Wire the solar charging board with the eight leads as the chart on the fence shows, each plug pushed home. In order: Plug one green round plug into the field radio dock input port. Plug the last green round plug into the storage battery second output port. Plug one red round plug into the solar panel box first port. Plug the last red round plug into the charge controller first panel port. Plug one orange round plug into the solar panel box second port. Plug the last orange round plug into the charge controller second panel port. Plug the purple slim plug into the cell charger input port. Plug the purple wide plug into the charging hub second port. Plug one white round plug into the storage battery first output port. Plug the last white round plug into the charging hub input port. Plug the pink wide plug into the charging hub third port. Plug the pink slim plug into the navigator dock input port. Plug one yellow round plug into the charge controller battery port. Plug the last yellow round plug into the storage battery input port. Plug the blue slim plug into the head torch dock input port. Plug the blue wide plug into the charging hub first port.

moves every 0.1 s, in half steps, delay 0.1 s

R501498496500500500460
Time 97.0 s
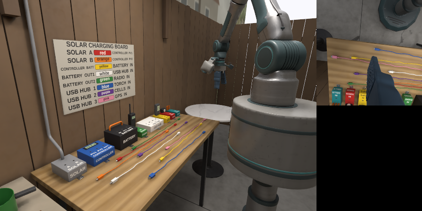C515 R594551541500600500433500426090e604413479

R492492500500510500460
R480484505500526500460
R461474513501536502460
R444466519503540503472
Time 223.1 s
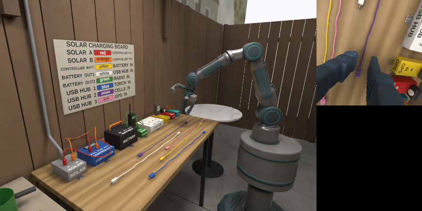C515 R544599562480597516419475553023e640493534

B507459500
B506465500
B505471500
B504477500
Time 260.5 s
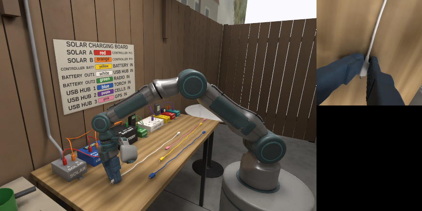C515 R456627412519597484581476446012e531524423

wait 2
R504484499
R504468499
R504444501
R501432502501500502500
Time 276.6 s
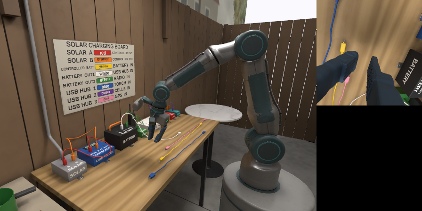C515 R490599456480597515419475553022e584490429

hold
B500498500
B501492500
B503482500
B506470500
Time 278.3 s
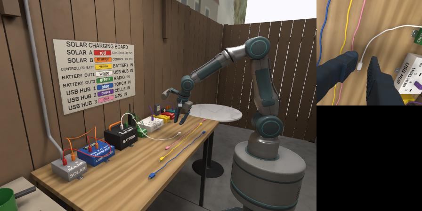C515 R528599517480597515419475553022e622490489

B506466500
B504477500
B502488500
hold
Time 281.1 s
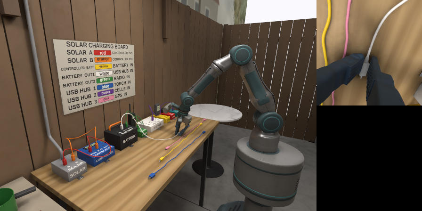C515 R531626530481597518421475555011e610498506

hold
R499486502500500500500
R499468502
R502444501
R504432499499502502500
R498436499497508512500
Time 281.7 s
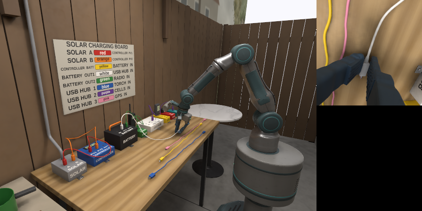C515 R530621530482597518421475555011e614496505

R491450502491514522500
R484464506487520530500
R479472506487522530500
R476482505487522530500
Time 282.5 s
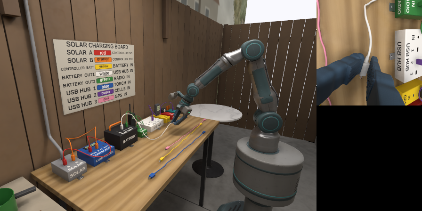C515 R523608532456589513446462575011e625492505

R470488510490524528500
R468486511490524528500
R465484513490524528500
R467484513490524528500
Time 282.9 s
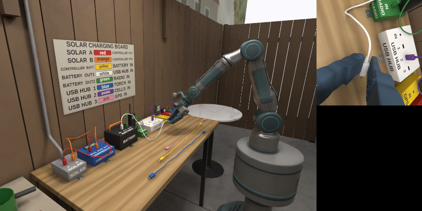C515 R515605534440579515471461587011e624492506

R467484513490524528500
R465484513492524529500
R463484512492526529500
R463482512492526529500
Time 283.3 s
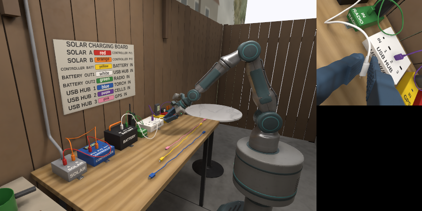C515 R509603537430569520491463593011e621493506

R463482514493526529500
R463482514495524530500
R464482515495524530500
R464482515495524530500
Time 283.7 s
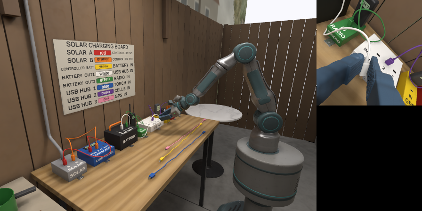C515 R500600541422553533518469593011e615496506

R466482517495526530500
R466482517498526529500
R466482515500526529500
R468484516500526529500
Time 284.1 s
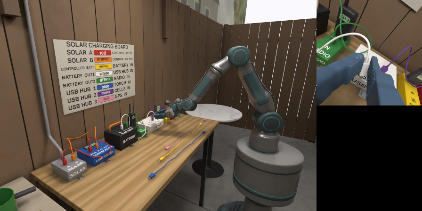C515 R492597544419538546540478589011e607500505

R469484514499526531500
R471482514502526530500
R473484515502524530500
R472494517502526530500
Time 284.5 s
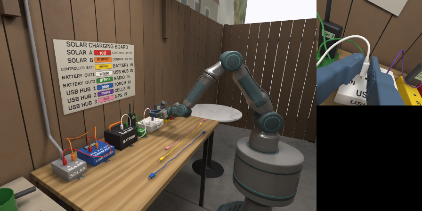C515 R487594547422523559557487581011e596506503

R475510515502526528500
R475544515505522520500
R478566517505516512500
R486552511503510505500
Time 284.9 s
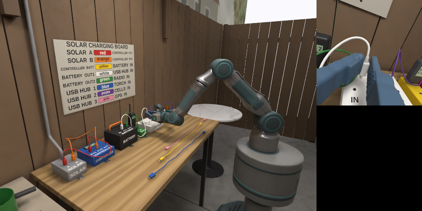C515 R480597551432507573574498568011e583518500

hold
R504496499
hold
hold
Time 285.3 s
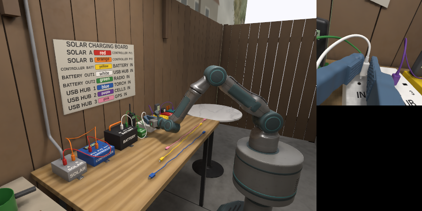C515 R478604552436505576577499564011e577525500

R502504501
R504510499
R504510499
R504506501
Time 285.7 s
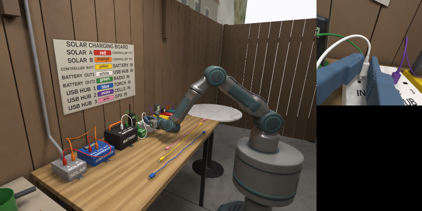C515 R478605552436505576576499564011e577525500

R502504501498500499500
R502504501
R502508499
R504514501
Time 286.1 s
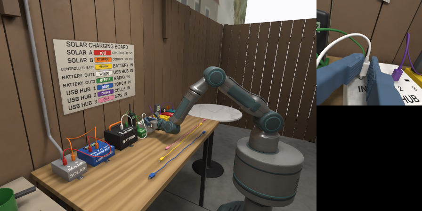C515 R478607552436506576576499565011e576526500

R504518501
R504524501501500498500
R504530501
R504534501
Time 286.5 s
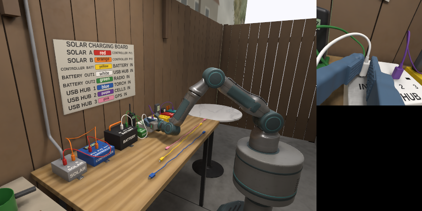C515 R478608552435504576576500565011e575528500

R503528503
hold
R501518502
R503506503
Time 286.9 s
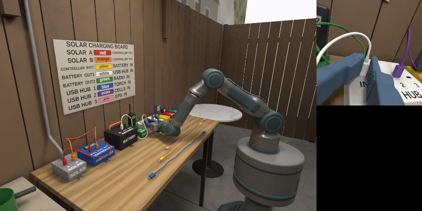C515 R478609552435503576576500565011e574529500

R503500503
R503494503
hold
hold
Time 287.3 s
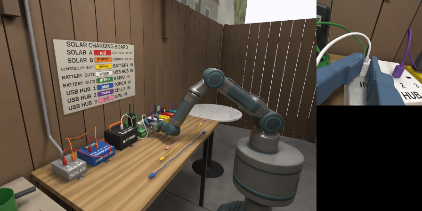C515 R478609552435505576576499565011e575528500

R504494501500500500510
R504494501500500500506
hold
hold
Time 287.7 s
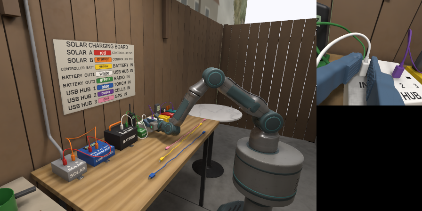C515 R478609552435506576576499565014e575527500

R507496498
R515492490
R525486480
R532476468
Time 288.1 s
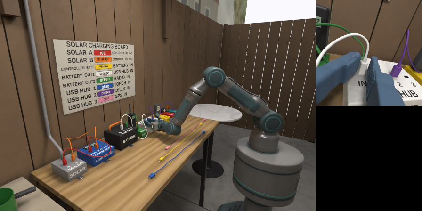C515 R480608551435506576576499565017e576526500

R539458468501498498500
R547436476501492490500
R556430495502488480509
R563448512504486472500
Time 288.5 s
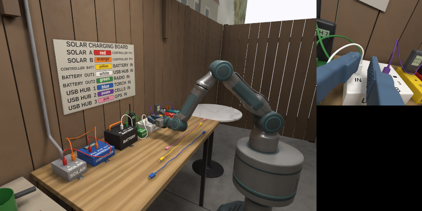C515 R488599545433508574574495567018e584517497

R565474525506486466500
R565494534504488464500
R568500537504488464500
R570502537506488464500
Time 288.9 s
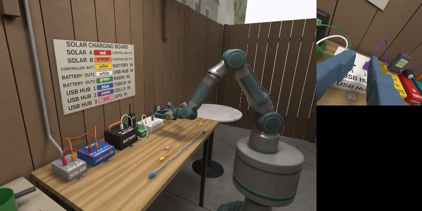C515 R501595550430523568563476574027e600504501

R574502540506488464500
R577502543506488464500
R581502544506486464500
R585502546506486464500
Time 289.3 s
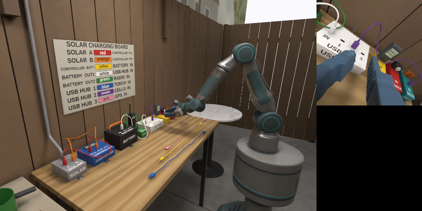C515 R514595557431536563550460577026e615496505

R586502548504486464500
R588500549506486464500
R590500549506484464500
R590502549506484466500
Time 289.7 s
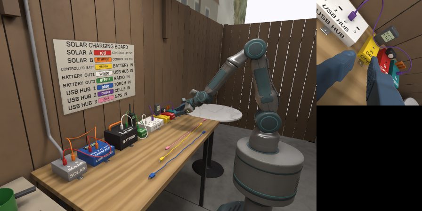C515 R533596568436552557526446580026e630490507

R590502549506484466500
R592502550506484466500
R592502550504482466500
R590502549504482466500
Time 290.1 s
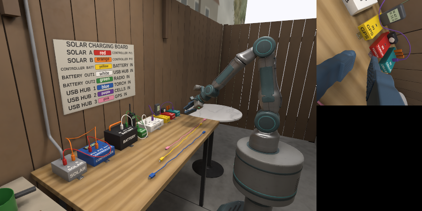C515 R552597577444565551502440580026e643488506

R590502549503480468500
R590504549503480468500
R589506551501480467500
R586508548499480468500
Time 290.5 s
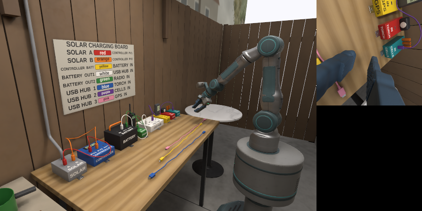C515 R570597586453577544476441577027e650487505

R583506545497478468500
R577504541496476470500
R570502537496476472500
R563502533495474474500
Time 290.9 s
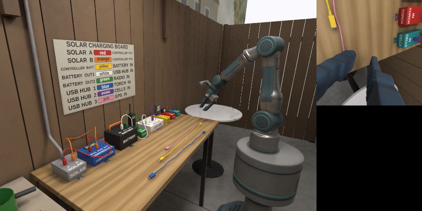C515 R586599595464587535451451572027e651487507

R554502528493472473500
R548502522493472475500
R539500518492472477500
R528498510492470479500
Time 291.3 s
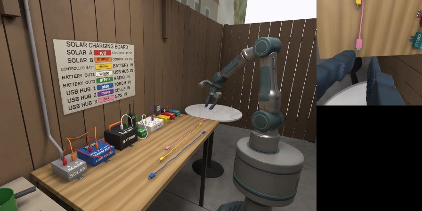C515 R597599600474594524430465563026e649488512

R517498505492474483500
R508498500496486491500
R502498499
hold
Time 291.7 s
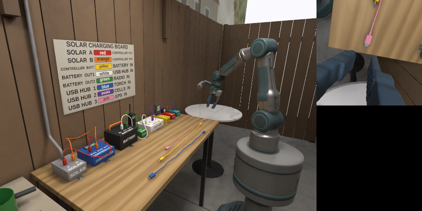C515 R600599602481597516419475553027e648489517

hold
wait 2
R497498495
hold
hold
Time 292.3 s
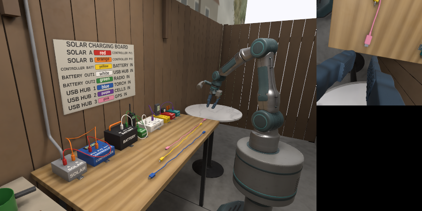C515 R600599602481597516419475553026e648489517

hold
R481534492500502500500
R464570489502504501500
R453594488502506501500
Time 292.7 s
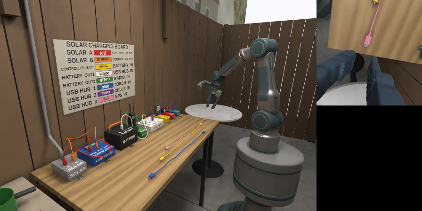C515 R598601601481597517419475553026e647489518

R458586488502506501500
R472570488
R487554488
R498536493
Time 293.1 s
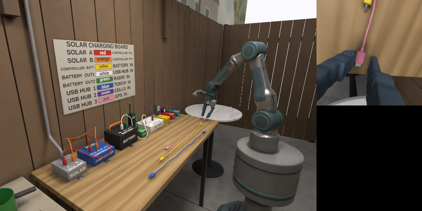C515 R590620599482597518421475556026e639493527

R501526496
R501514498
R501510498
hold
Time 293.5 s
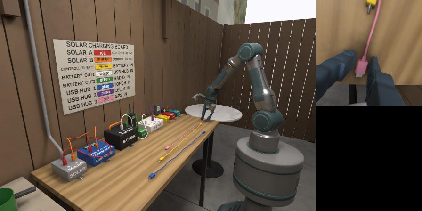C515 R590625598482597518421475556026e636494531

R498510499500500500474
hold
hold
hold
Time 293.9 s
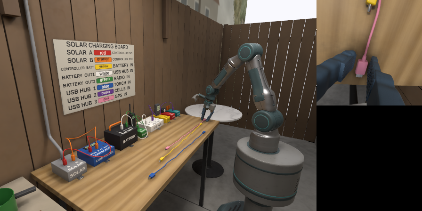C515 R590626598482597517421476556025e636494531

hold
hold
hold
hold
R498490499
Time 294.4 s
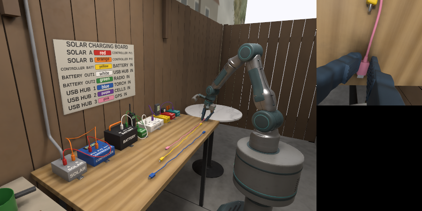C515 R590626598482597518421475556016e636494531

R498472499
R501446498
R503434497499508502500
R501452498493544508500
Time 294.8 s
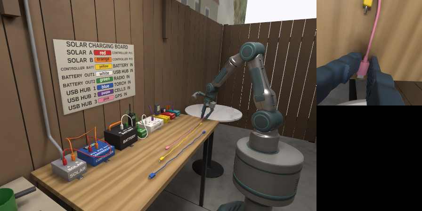C515 R589621599482597518421475556016e638493528

R501480498483584514500
R501498498478606519500
R501498498480612519500
R501498498480612519500
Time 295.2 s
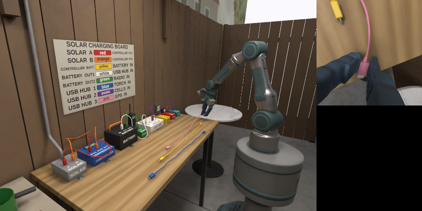C515 R589615599482597518459476588016e640492525

R499494498482604520500
R488478497495570524500
R471460493514536525500
R448456487524516526500
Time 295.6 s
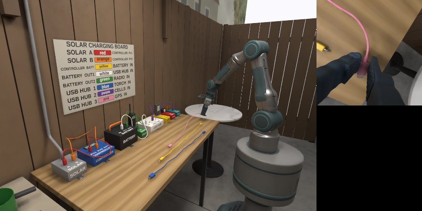C515 R588614599479596520528486595016e641491523

R426468481523510528500
R411478476522508531500
R403480474520506533500
R398478470520506533500
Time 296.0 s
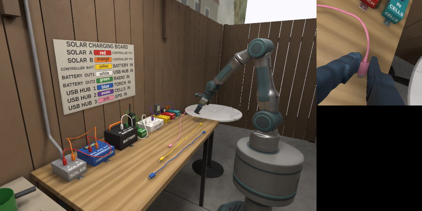C515 R572607595463584540542477588016e642489515

R394476469520506533500
R391476466517506534500
R389474466515504534500
R389474466515504536500
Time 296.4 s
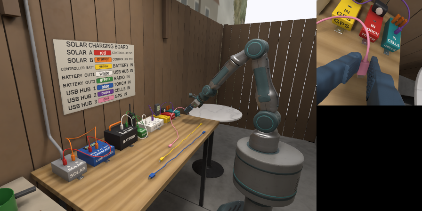C515 R551603590448568552552476582016e637490515

R393474467517504536500
R395476467515504536500
R398478470515506536500
R402478471515506536500
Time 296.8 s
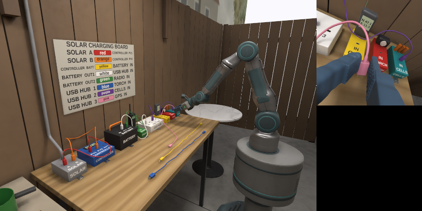C515 R532599584437550559559480579016e625493515

R406478472514506537500
R412478472512506537500
R416480475512508537500
R421488479513508535500
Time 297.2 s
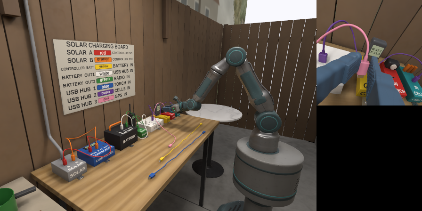C515 R510595579431525567567490573016e609500516

R428504483513508533500
R443538494510508524500
R462566503507508512500
R481554507
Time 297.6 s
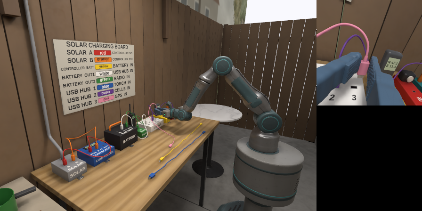C515 R496599576432506573573498568016e591512515

hold
R504498501
hold
R502498501
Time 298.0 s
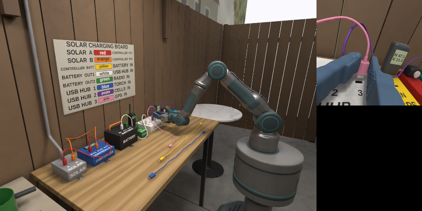C515 R495604577433505574574498567016e585519516

hold
R504498501
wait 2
R503504503
R503510503
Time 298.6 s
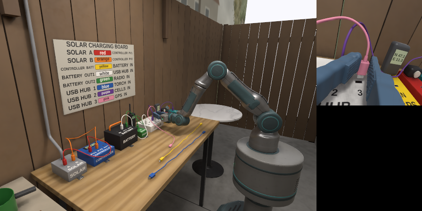C515 R495604577433505574574498567016e585519517

R503514503500502500500
R500510500502502501500
R502504499
R504504499
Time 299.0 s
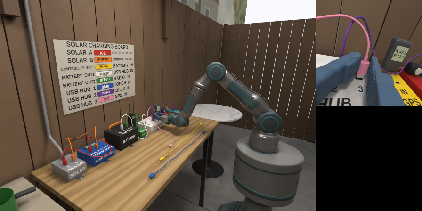C515 R495607578433505574574498567016e583521517

R504510501
R502516501
R502520501
R502526501
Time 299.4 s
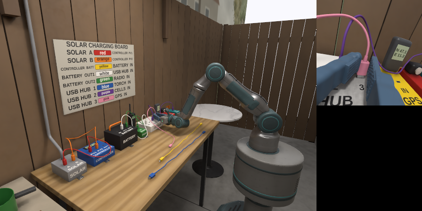C515 R495607577433503574574499567016e582522517

R502532501
R501536502
R501528502
R501526502
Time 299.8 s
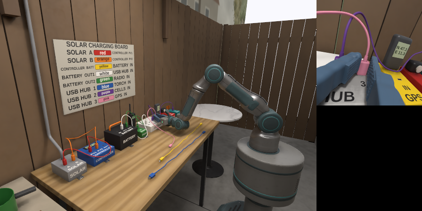C515 R495609577433501575575499567016e580524518

R501518502
R501508502
R501502502
R501496502
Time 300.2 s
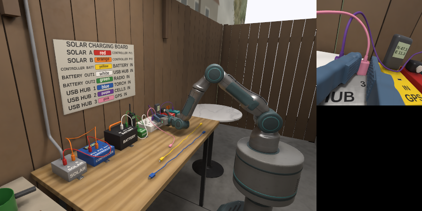C515 R495609577433503574574499567016e581524517

hold
hold
R502496501500500500510
R502496501500500500506
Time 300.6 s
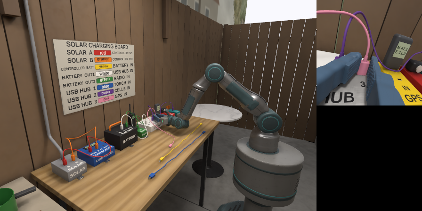C515 R495609577434504575575498567016e582522517

hold
hold
R501496498
R509494492
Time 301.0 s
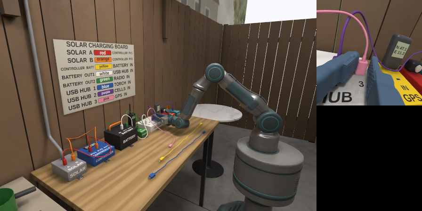C515 R495609578434504575575498566021e582522517

R518488482
R528478469
R536466463498498499500
R539442459494494498500
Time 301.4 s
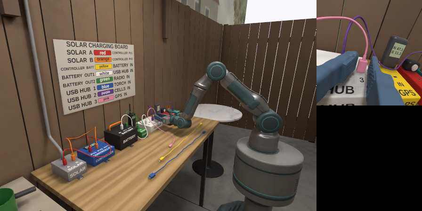C515 R499606573433504574574498567022e584520515

R536426456488488492500
R525438451483482487500
R514468444481478480500
R505494439480476475500
